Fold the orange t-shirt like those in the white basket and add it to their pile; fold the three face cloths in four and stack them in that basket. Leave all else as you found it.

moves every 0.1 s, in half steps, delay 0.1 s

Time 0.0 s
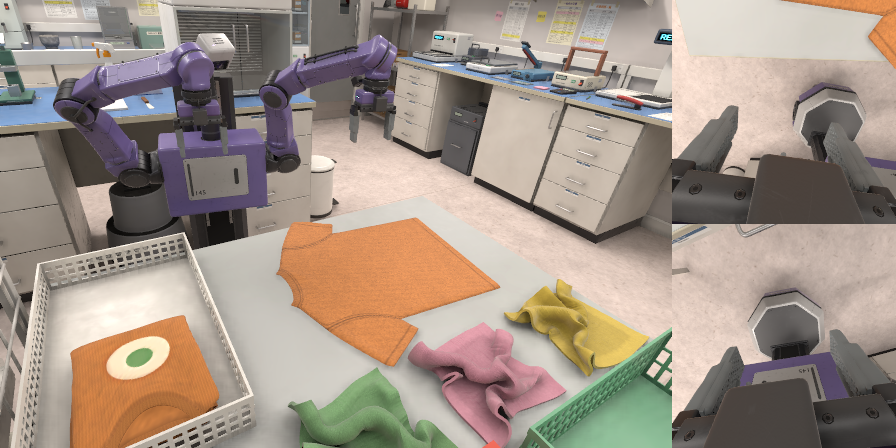C531 R418597487500600500407500464094e339570496 L528589511500600500407500464094e458566546

hold
R500502500
Re495492495 L500502500e493492494
Re492484490 Le486482490
Re491476485 Le481474487
Re490476483 L500500500e481472487
R500498500e493478486 L500498500e485476488
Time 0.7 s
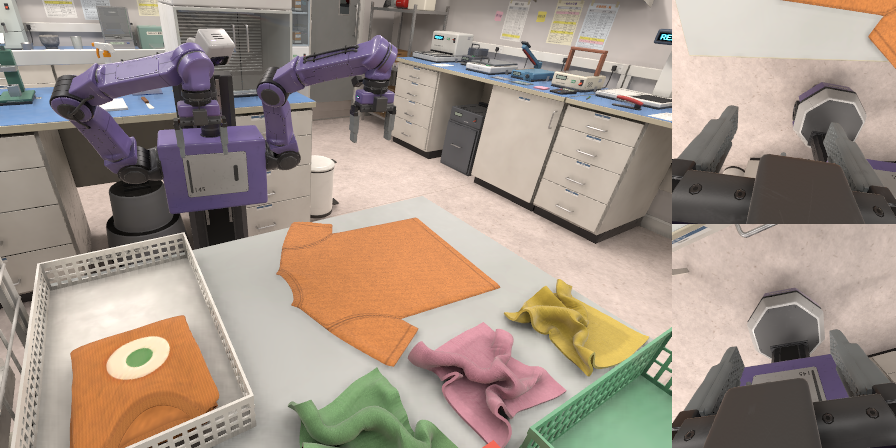C531 R418597487500600500407500464094e338567495 L528590511500600500407500464094e456563544

Re494484490 L500498500e490484491
hold
hold
hold
hold
Le502496509
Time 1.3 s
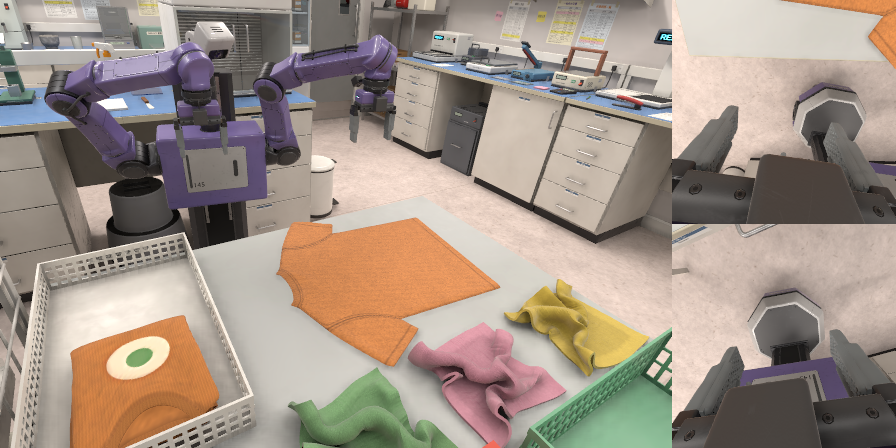C531 R418597487500600500407500464094e337565493 L528589511500600500407500464094e455561543

Le506486524
Le513480538
Le517476548
Le514480541
hold
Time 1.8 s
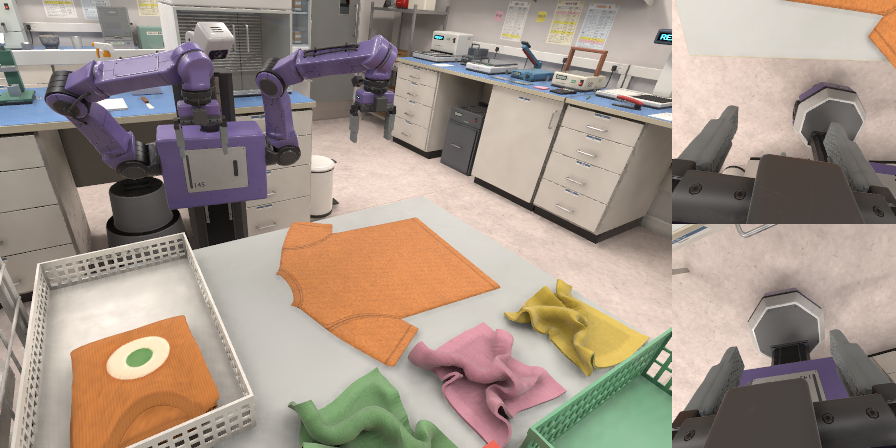C531 R418597487500600500407500464094e337565493 L528589511500600500407500464094e456558548

hold
hold
hold
hold
B501500506
B503500517
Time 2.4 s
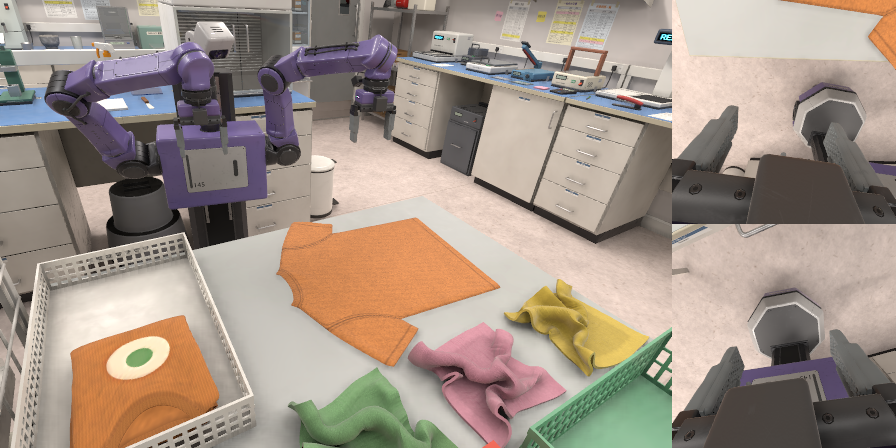C531 R418597487500600500407500464094e337565493 L528589511500600500407500464094e457557551

B506500531
L503502503 B509500544
B511501554
R502500500 B513501563
B514501569
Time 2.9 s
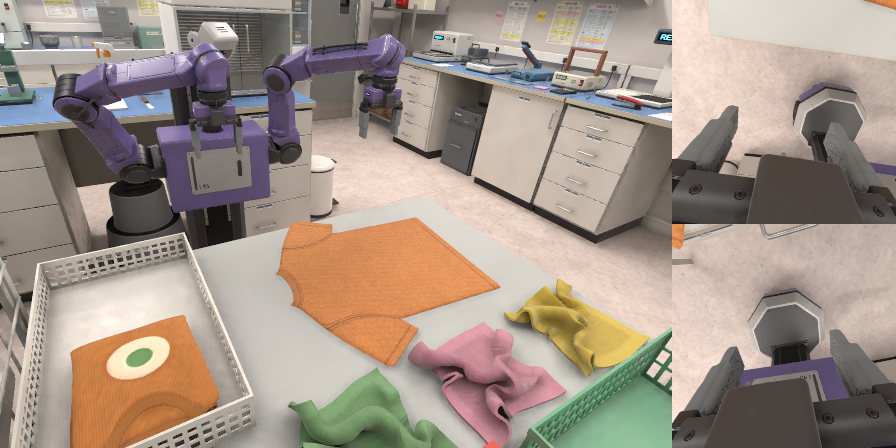C531 R430597487500600500412500453094e349565484 L536589525500600500412500453094e461556556

R501500502 B515501574
B515501578
L500500502 B516501579
B516501578
B515501575
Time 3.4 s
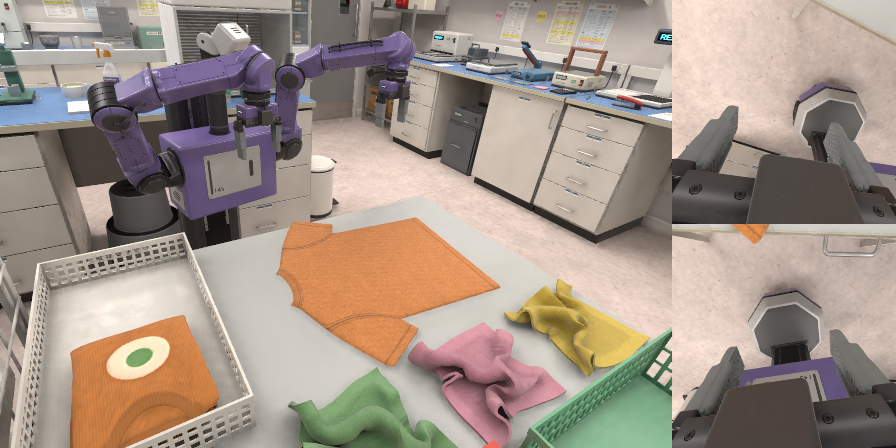C531 R458597494500600500430500429094e386565465 L549589562500600500430500429094e468556570

B514501570
B512501562
L500498500 B510501552
B508501541
L499498498 B506500530
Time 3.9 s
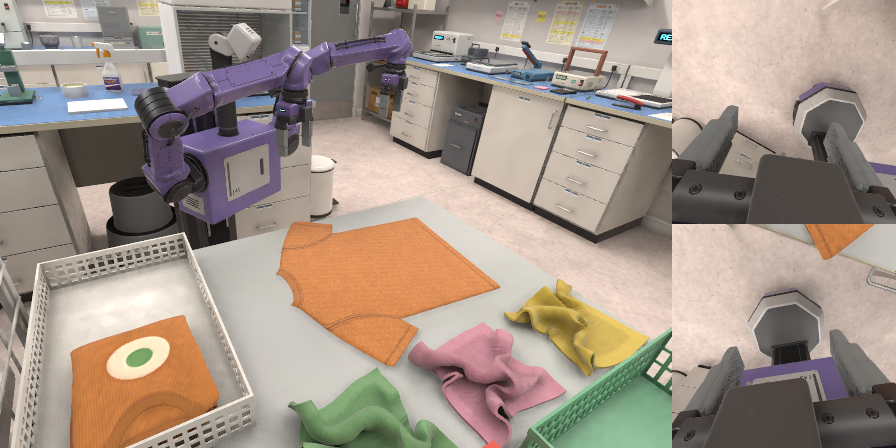C531 R478597505500600500448500415094e412565461 L550590591500600500448500415094e470556580

R499500498 B504500517
L499500496 B504500504
B511500488
B523500471
R503502495 L506502493 B537499455
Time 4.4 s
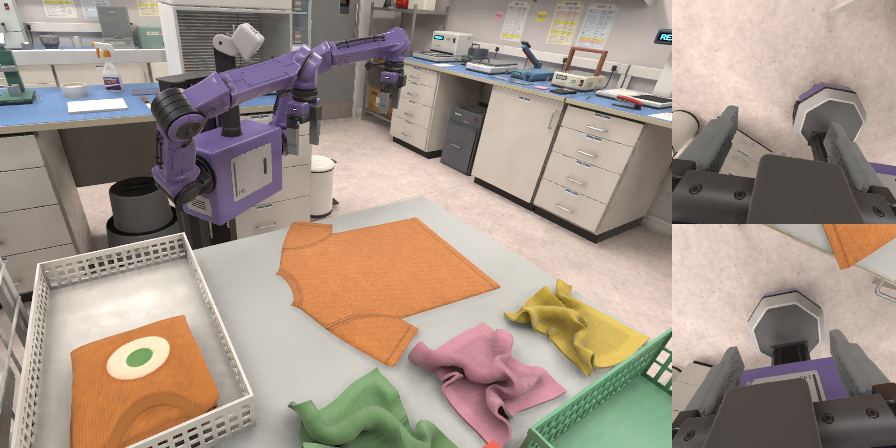C531 R482597505500600500450500413094e416565458 L552589593501600500450500414094e475556577

B549498441
B557497432
R499500496 L500500494 B561496428
B561496428
B558496432
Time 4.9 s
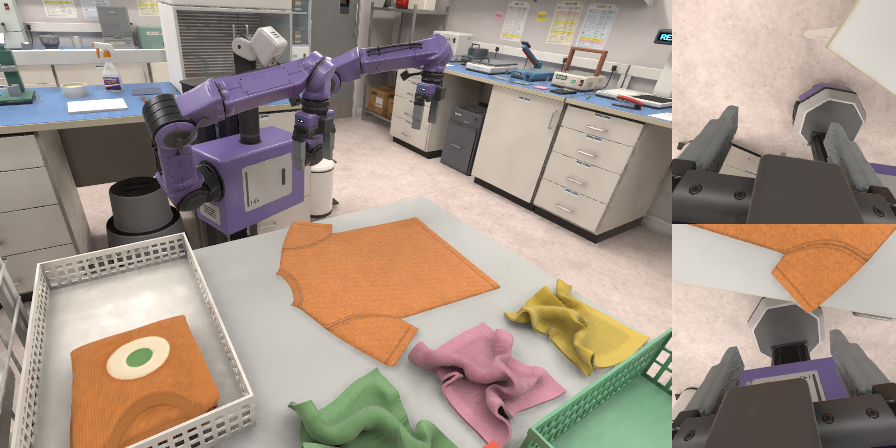C531 R491597473500600500432500427094e415565442 L580590542500600500432500427094e501557544

B552497440
B542498452
L499498506 B529499467
R499498506 B514499483
hold
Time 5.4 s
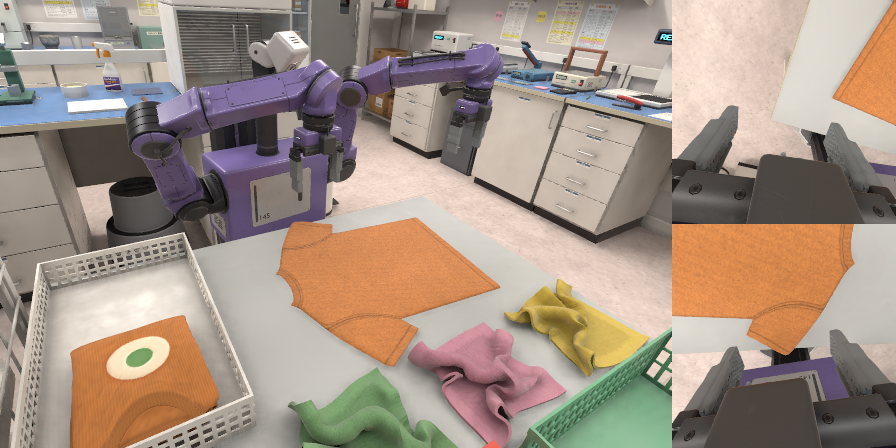C531 R493597447500600500420500440094e413565432 L592590500500600500420500440094e513557520

L498496510
hold
hold
hold
L500500500
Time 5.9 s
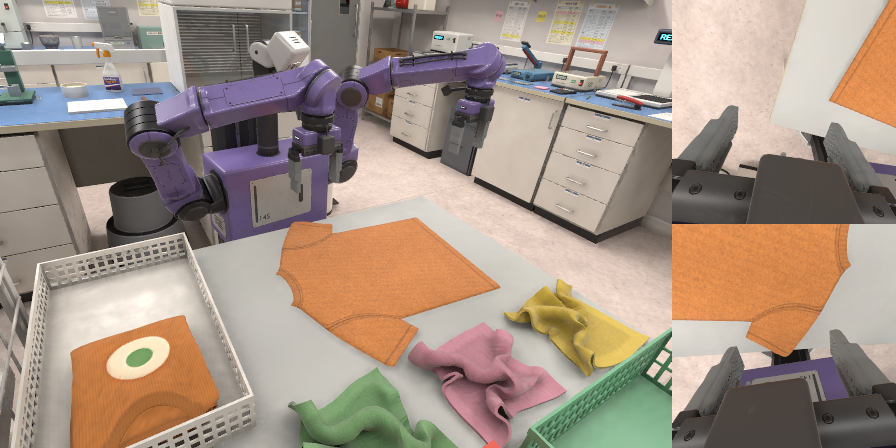C531 R493597447500600500420500441094e413565431 L592589499500600500420500441094e513556519

hold
hold
hold
B500500500
L500506500501502502500
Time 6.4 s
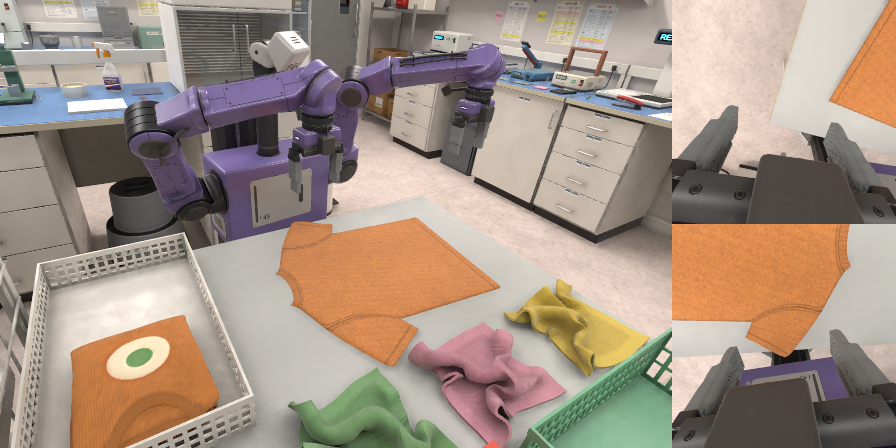C531 R493597447500600500420500440094e413565431 L592589499500600500420500441094e513556519

L499518498502506507500
L496538493505512512500e516498508
L493558488508518518500e525496515
L488576482509524523500e536496522
L479590476509532529500e544498524
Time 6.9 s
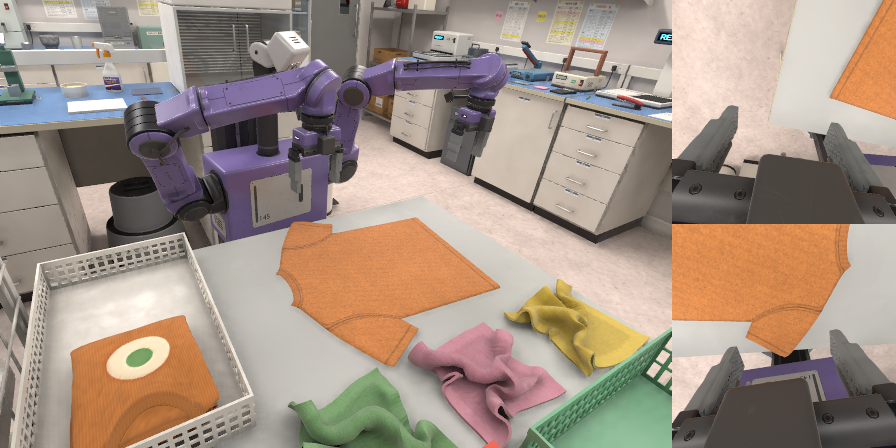C531 R492597447500600500420500440094e413565431 L591596498493600503416496446094e516556520

L469598469510542532500e551500527
L458602464510550534500e556502531
L444600459508560533500e561504536
L433592456504568532500e564506541
L422580451499574529500e567510546
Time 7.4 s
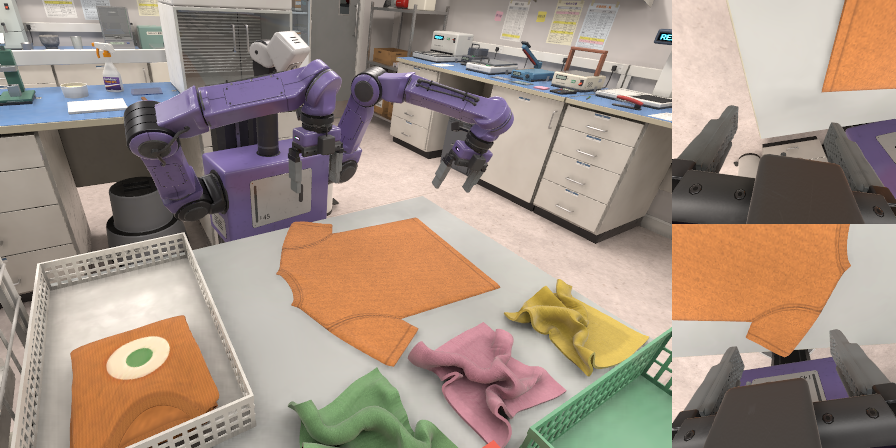C531 R493597447500600500420500440094e413565431 L584617491473595516406478476094e526556526

L416564448494580523500e566514548
L411544444487582517500e565518552
L412526449482584514500e568522557
L421512463479584511500e575530563
L435500479475584508500e582540568
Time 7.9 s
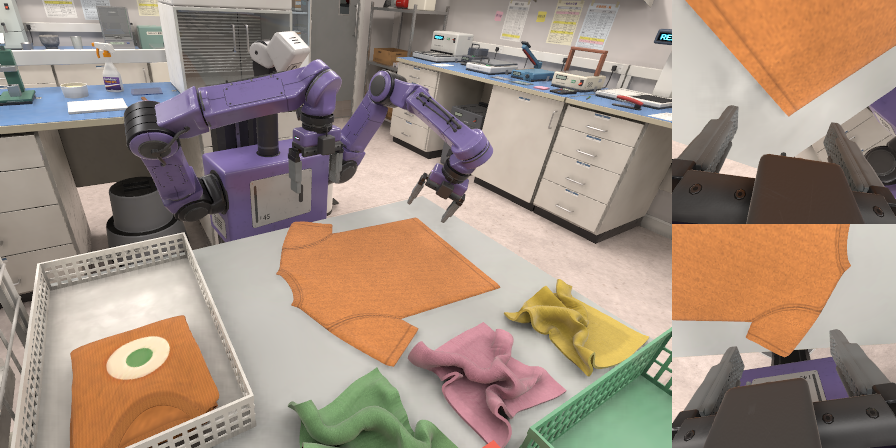C531 R493597447500600500420500440094e413565432 L566628481473592527412464533094e540559536

L451488489473578501500e581548570
L467474493470570496500e575554569
L479464493466562489500e566556564
L491458494464552487500e557554560
L499458496467540485500e546550553
